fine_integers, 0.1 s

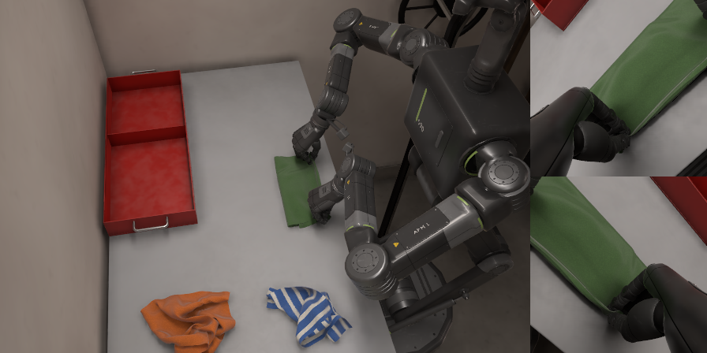R 293 -221 17, -21 -3 -98, 96 16 -21, 0, tips 15 40 124, 22 51 126, 4 47 125, -12 47 122, -27 48 109. L 297 -21 18, -20 4 -98, -96 21 21, 0, tips 16 -41 124, 22 -52 126, 4 -47 126, -13 -47 122, -27 -49 110. Base. Camera 622 759 1234, -12 -61 -79, -98 18 0
29262,-22092,1747,-19323,-22827,2432,0,1513,4018,12357,2198,5068,12580,370,4716,12523,-1236,4720,12164,-2721,4850,10877,29707,-2094,1834,18795,-23399,-2453,0,1601,-4129,12437,2205,-5186,12616,430,-4689,12566,-1261,-4691,12169,-2714,-4916,10955,0,0,0

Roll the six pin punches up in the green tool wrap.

29281,-22111,1737,-19329,-22834,2439,0,2051,7825,10185,1801,2687,11371,494,3520,11876,-1236,4715,12164,-2705,4839,10872,29669,-2038,1689,18789,-23399,-2449,0,2083,-8194,9971,1785,-2451,11205,579,-3465,11854,-1261,-4685,12169,-2705,-4913,10956,2,-9,0
